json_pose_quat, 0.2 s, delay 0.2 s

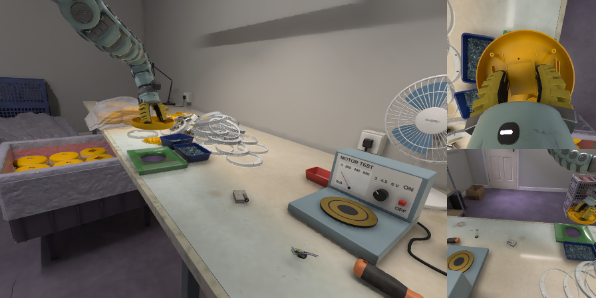R 582 4 168, -21 -35 -91, -87 50 1, 45. Camera -183 -376 335, 94 13 -31, 16 -98 8
{"arm": {"position": [0.582, 0.004, 0.168], "rotation": [0.185, 0.490, -0.846, 0.102], "gripper": 0.045}}

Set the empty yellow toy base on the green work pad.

{"arm": {"position": [0.582, 0.004, 0.145], "gripper": 0.042}}
